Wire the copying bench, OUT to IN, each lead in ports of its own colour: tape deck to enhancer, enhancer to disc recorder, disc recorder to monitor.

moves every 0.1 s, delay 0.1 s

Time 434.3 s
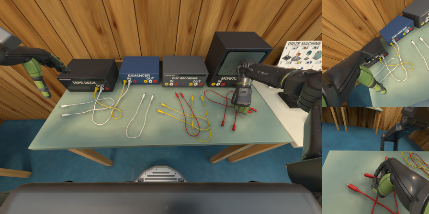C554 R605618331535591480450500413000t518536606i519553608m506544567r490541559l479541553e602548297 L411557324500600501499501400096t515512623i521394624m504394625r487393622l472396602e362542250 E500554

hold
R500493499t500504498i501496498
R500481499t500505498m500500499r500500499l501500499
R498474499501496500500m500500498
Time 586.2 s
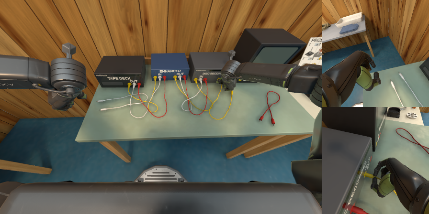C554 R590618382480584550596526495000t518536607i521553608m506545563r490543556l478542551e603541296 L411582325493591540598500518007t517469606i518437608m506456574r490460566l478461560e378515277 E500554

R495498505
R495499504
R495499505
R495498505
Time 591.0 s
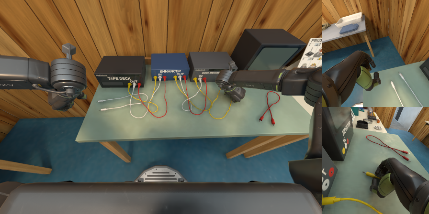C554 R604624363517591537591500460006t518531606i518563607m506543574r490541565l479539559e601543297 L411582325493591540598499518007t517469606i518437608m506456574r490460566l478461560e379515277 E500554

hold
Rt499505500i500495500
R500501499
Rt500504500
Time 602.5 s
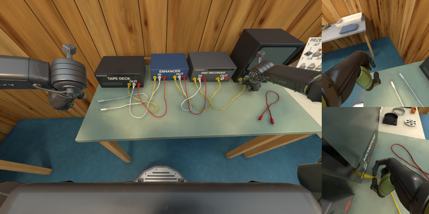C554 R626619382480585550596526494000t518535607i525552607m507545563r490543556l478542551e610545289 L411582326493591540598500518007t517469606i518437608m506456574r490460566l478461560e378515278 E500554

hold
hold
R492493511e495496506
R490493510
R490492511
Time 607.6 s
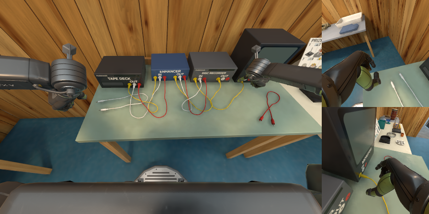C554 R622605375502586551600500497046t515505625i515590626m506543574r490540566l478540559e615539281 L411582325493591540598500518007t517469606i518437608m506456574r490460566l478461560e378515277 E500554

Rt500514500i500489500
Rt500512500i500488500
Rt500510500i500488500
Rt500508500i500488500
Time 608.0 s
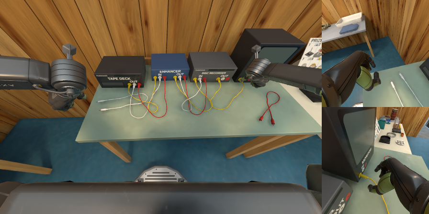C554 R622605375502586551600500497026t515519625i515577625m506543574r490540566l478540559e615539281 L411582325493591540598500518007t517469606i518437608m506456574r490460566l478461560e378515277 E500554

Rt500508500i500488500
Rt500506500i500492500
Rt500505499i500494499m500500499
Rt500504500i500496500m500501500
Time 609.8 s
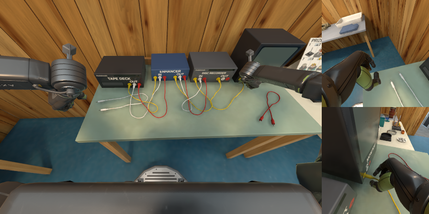C554 R625614381504586551600500492007t515531624i516562625m506543574r490540565l479540559e609544289 L411582325493591540598500518007t517469606i518437608m506456574r490460566l478461560e378515277 E500554

hold
hold
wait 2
Rt500506500i500497501
hold
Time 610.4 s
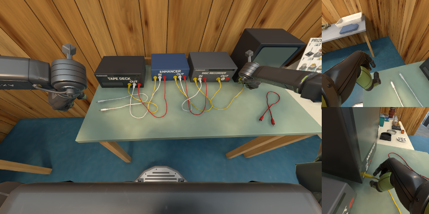C554 R625614381504586551600500492007t515531625i516562625m506543574r490540566l479539560e609544289 L411582325493591540598500518007t517469606i518437608m506456574r490460566l478461560e378515277 E500554

Rt500506500i500496500
Rt500505500i501493500
Rt500505500i501494500
Rt500505500i500499500
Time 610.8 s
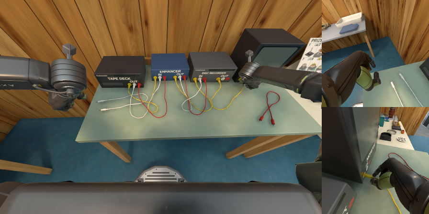C554 R625614381504586551600500492000t515538625i516557627m506543574r490540566l479539560e609544289 L411582325493591540598500518007t517469606i518437608m506456574r490460566l478461560e378515277 E500554

hold
Rt500506498i501491498l500500499
Rt501510496i502485496m500500497r500500497l500501498
Rt501513495i503481494l501500497
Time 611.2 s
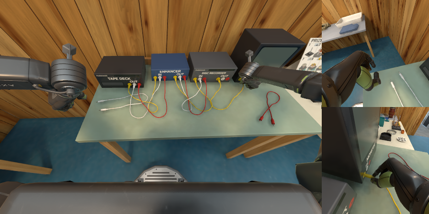C554 R625614381504586551600500492000t515540625i516556627m506543573r490540565l479539559e609544289 L411582325493591540598500518007t517469606i518437608m506456574r490460566l478461560e378515277 E500554

Rt501514495i503482494m500500497r500500497l501501497
Rm500500497r500500497
Ri503483494m500500497r500500497l501500498
Rt501515495m500500497r500500497l500500498
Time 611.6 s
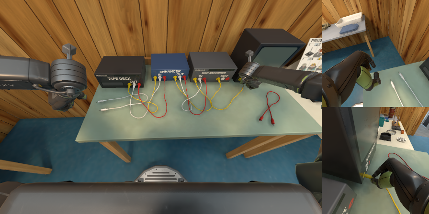C554 R625614381504586551600500492000t515540625i516555627m506543569r491540561l479539555e609544289 L411582325493591540598500518007t517469606i518437608m506456574r490460566l478461560e378515277 E500554

hold
R499499500501499500500t501517494i503481493m500500497r500500497l500500498
R500499500500497500500t502518493i504480492m500500497l500501498
R501499501500496500500r499501498l500501498
R500499502m500501497l500501498
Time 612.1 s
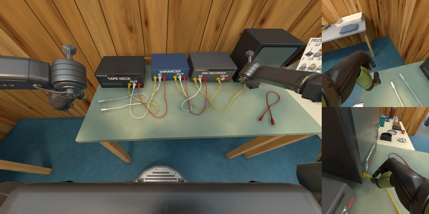C554 R625614382503586551600500495000t515540625i516555626m506544565r491540558l479540553e610544289 L411582325493591540598500518007t517469606i518437608m506456574r490460566l478461560e378515278 E500554

R499499503
R499499504t502518493r500501499l500501499
R498499504
R498499506
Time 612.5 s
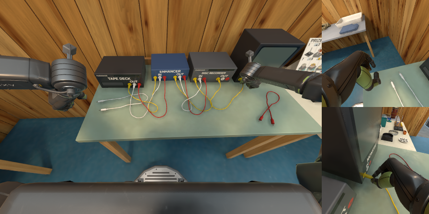C554 R625614382502586551600500496000t514540625i516555626m506545563r490541557l478541551e609544290 L411582325493591540598499518007t517469606i518437608m506456574r490460566l478461560e379515278 E500554

R498499507r500501499
hold
Rt504514495i503483494r500501499
Rt503509497i502489496m500500501r500500501l500500501
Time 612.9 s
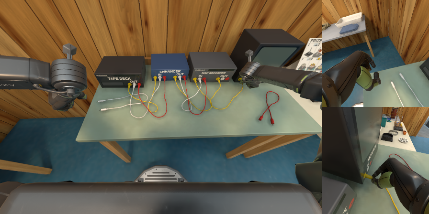C554 R625614383502586551600500495000t512540624i516555627m506545563r490542556l478542551e609544290 L411582326493591540598499518007t517469606i518437608m506456574r490460566l478461560e379515278 E500554

Rm500500503r500500503l501499502
hold
Rm500499503r500499503l501499503
R498500504
R499500503t503511497i502486496l500500501
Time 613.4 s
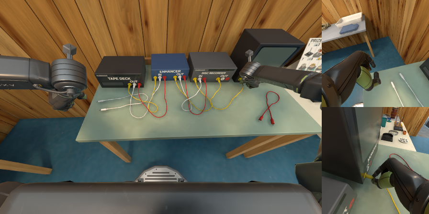C554 R625614383502586551600500495000t512540624i516556626m506544567r490541560l479540554e609544290 L411582326493591540598499518007t517469606i518437608m506456574r490460566l478461560e378515278 E500554

R500499502t504512496i503484495r500500499
R500498503t504514496m500501499l500500499
R499499505t503513496r500501498
R498501506t503510497i502489496r500501499
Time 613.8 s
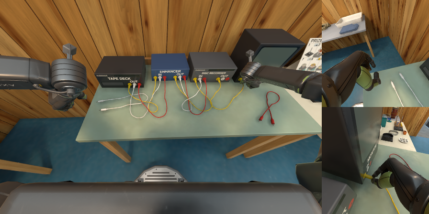C554 R626614383502586551600500495000t513539625i517554626m506544566r490541559l478540554e609544290 L411582325493591540598499518007t517469606i518437608m506456574r490460566l478461560e379515278 E500554

R498502506i501489496m500500501r500500501
R498501507
R498500508
Rt503511497i502487496l500500501
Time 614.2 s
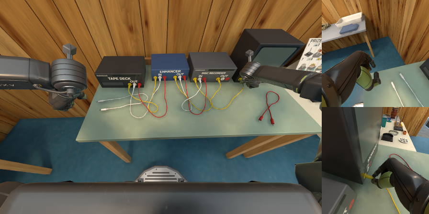C554 R626614383502586551600500495000t512539625i516555626m506544567r490541560l479540554e609545291 L411582326493591540598499518007t517469606i518437608m506456574r490460566l478461560e379515278 E500554

Rt504512497i503486496
Rt504510497i502488496
Rm500500501
hold
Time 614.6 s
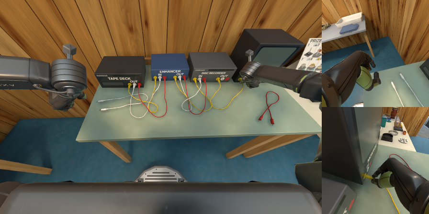C554 R626614383503586551600500495000t512538625i516553626m506544567r490541560l478540555e609545291 L411582326493591540598499518007t517469606i518437608m506456574r490460566l478461560e379515278 E500554

hold
R497500506
R498500506
R498502507
R498503508
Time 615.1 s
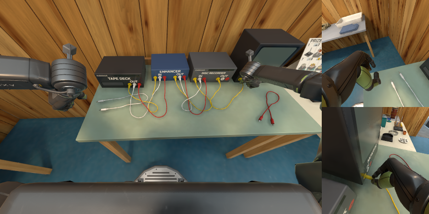C554 R626614383503586551600500495000t512537625i516552626m506544568r490541560l478540555e609545291 L411582326493591540598499518007t517469606i518437608m506456574r490460566l478461560e379515278 E500554

R497500508
R497497508
R497499509
R497501510t504513497i502490497r500500501
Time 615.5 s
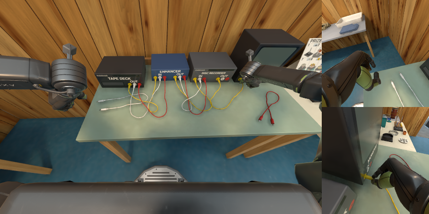C554 R626613384503586551600500495000t512537625i517552626m506544568r490541560l478540555e608544291 L411582326493591540598499518007t517469606i518437608m506456574r490460566l478461560e378515278 E500554

hold
hold
hold
hold
R498500504
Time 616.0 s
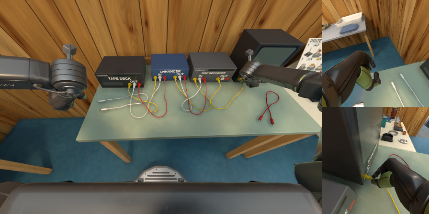C554 R626613384503586551600500495000t512538625i516553626m506544568r490541561l478540555e608545292 L411582326493591540598499518007t517469606i518437608m506456574r490460566l478461560e379515279 E500554

R499499499501500500500
R499499498
R499499498500500500500
hold
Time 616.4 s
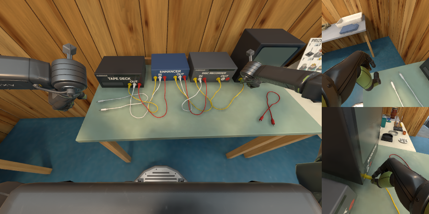C554 R626613382503586551600500495000t513538626i517553626m506544568r490541561l478540555e609544289 L411582325493591540598500518007t517469606i518437608m506456574r490460566l478461560e378515277 E500554

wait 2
Rt502511497i501491497m500499501l501500501
R500498498t502503498i500499499m500499503r500500502l501499502
R500496496t502494499i498511501m500499505r500498503l501498503
R500493495t501492499i498513500m500500505r500498504l500498503
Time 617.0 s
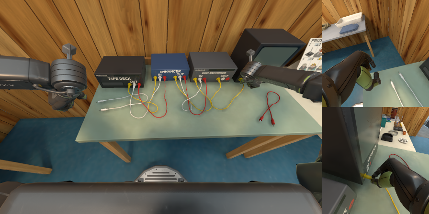C554 R626613382503586551600500495000t514537625i517552626m506543570r490541562l479540556e610544288 L411582325493591540598500518007t517469606i518437608m506456574r490460566l478461560e378515277 E500554

R499488496t500491499i497515499l500500502
R500485499i499507498r500500502l500500501
R500484501t500498500l500501501
R500486502e498491501
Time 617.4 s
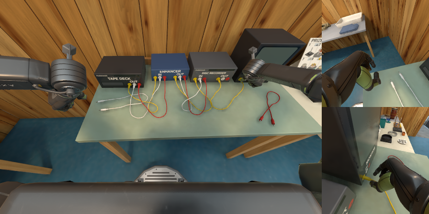C554 R626608381503586551600500495010t515529624i515565625m506544574r491540565l479539559e611541287 L411582325493591540598500518007t517469606i518437608m506456574r490460566l478461560e378515277 E500554

R499491501i500499500e498495502
R499496500e499499501
hold
hold
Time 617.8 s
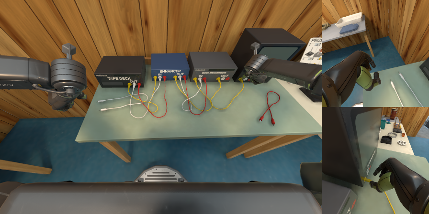C554 R626605382503586551600500495010t515529624i515564625m506544574r491540566l479539559e611540287 L411582325493591540598499518007t517469606i518437608m506456574r490460566l478461560e378515277 E500554

Ri500501500
Rt500496501i499506502
Rt500483502i499520502
Rt500469501i499532500
Rt500465498i500534497
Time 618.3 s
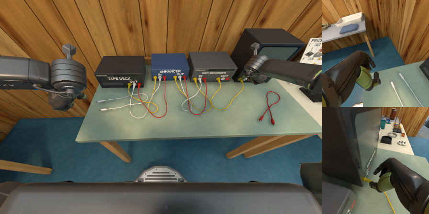C554 R626606382503586551600500495025t515520626i514576627m506544574r491540566l479539559e611540287 L411582325493591540598500518007t517469606i518437608m506456574r490460566l478461560e378515277 E500554

Rt500474496i501523496
hold
hold
hold
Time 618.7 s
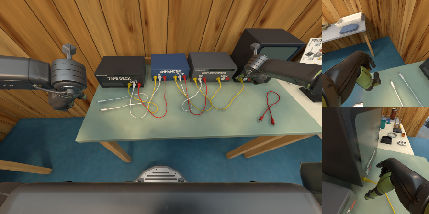C554 R626606382503586551600500495069t515489623i515602625m506544574r491540566l479539559e611540287 L411582325493591540598500518007t517469606i518437608m506456574r490460566l478461560e378515277 E500554

hold
hold
hold
R490498496500496500500t500513502i500493501
R479498493500492500500t501517499i500488500
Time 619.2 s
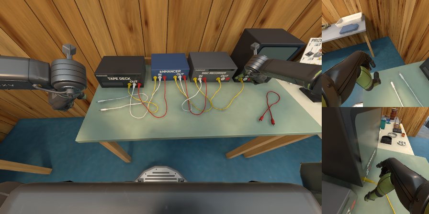C554 R624606381501586551600500497067t515490623i515600625m506544574r491540566l479539559e611540286 L411582325493591540598500518007t517469606i518437608m506456574r490460566l478461560e378515277 E500554

R468498490499489500500t500516497
R461498487499487500500t500512490
R457499486499485500500t501512484i500493488
R455499486499484500500t501511486i501489482
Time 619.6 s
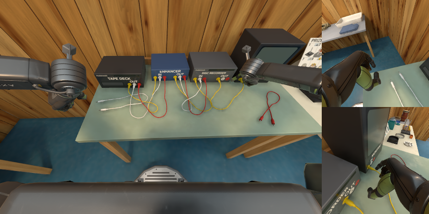C554 R607606376492587549599500517039t516511615i515587623m506544574r491540566l479539559e614539282 L411582325493591540598500518007t517469606i518437608m506456574r490460566l478461560e378515277 E500554

R454498486499484500500t501512491i501490484e502494496
R456498485499484500500t501510497i501491492
R456499486499485500500t501512499i501489498
R459499487499486500500i501488500
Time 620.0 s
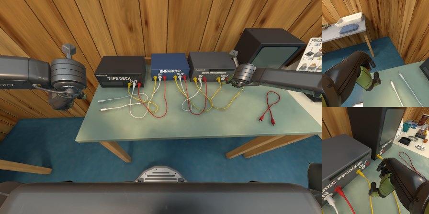C554 R587605371481588544592500539019t517525606i517573608m506544574r491540566l479539559e615537281 L411582325493591540598500518007t517469606i518437608m506456574r490460566l478461560e378515277 E500554

R467499489499488499500i501490500
R477499492500491500500t500502500i500495500
R488499496t500500501i500499500
R497499498500499500500t500496500i501497499m500500499
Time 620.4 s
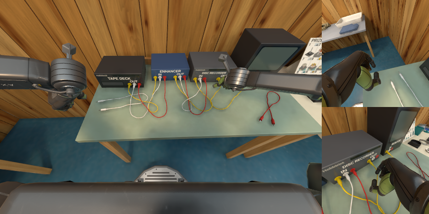C554 R576605367476588541586500551009t517530606i518564608m506543574r491540566l479539559e614537282 L411582325493591540598499518007t517469606i518437608m506456574r490460566l478461560e379515277 E500554

Rt500499500i500498500m500500501
R500499499t500500499i500497499m500500501
Rt500503500i500500501m500500501 B500501500
Rt500502499i500497499m500500499 B500507500
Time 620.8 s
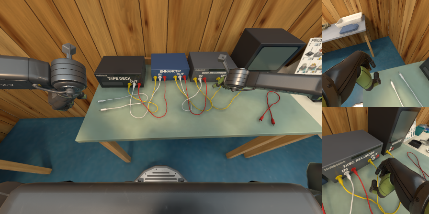C554 R576605367476588541586500552008t517529606i518562608m506543574r491540566l479539559e614537282 L411582325493591540598500518007t517469606i518437608m506456574r490460566l478461560e378515277 E500554

Rt500502500i500501500m500501500 B500520501
B500534501
Rm500500501 B500545500
B500552500
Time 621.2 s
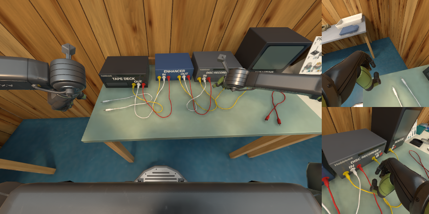C554 R574605367475588541586500552007t517531606i518563608m506544574r491540566l479539559e612536282 L410582325493591540598500518007t517469606i518437608m506456574r490460566l478461560e376515277 E500554

B499556501
Ri500499500 B499555501
B500551500
B500543500
